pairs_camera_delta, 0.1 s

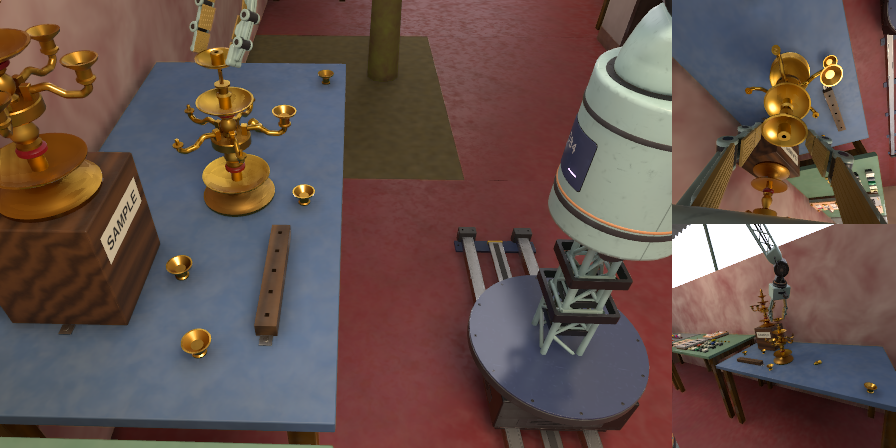R -231 -344 1012, -31 91 28, 79 41 -46, 86. Base. Camera 784, 0 -74 -67

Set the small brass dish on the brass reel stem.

position x=+0 y=+3 z=+2 grip=-10 | base forward=+0 left=+0 turn_left=+0.0
